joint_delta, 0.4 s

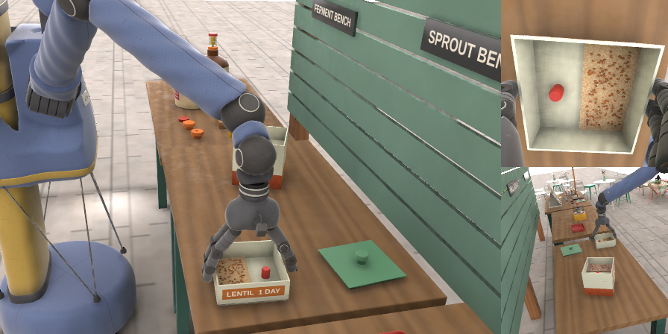R joints -19 135 -35 81 -36 50 -76, 524 -967 50, -1 0 -100, -100 8 1, 152, tips 0 -94 176, 15 91 177, -15 91 177. Torso joints 443. Base. Camera 290 -1808 706, 23 87 -43, 97 -24 4

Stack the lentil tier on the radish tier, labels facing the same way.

R500500500500500500500496t500507501i500491501m500492500 B500500500
